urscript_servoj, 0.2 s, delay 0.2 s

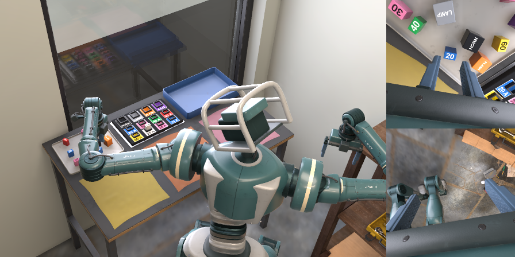R joints 94 79 -74 127 -77 105 -129, 327 -321 153, 0 0 -100, -1 -100 0, 110. L joints 90 124 -88 102 91 -92 64, 163 626 69, 0 -1 -100, 100 -8 0, 34. Torso joints 249. Base. Camera -1021 -112 1493, 69 19 -70, 30 -95 3
servoj([1.6474, 1.3787, -1.2907, 2.2184, -1.3369, 1.8383, -2.2596]) # right
rq_move(0) # right
servoj([1.5630, 2.1694, -1.5280, 1.7849, 1.5915, -1.6044, 1.1104]) # left
rq_move(177) # left
set_torso([0.249])
set_base([0.000, 0.000, 0.0000])

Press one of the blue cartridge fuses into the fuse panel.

servoj([1.5620, 2.1667, -1.5526, 1.7764, 1.5862, -1.5792, 1.1034]) # left
set_base([0.000, 0.000, 0.0001])
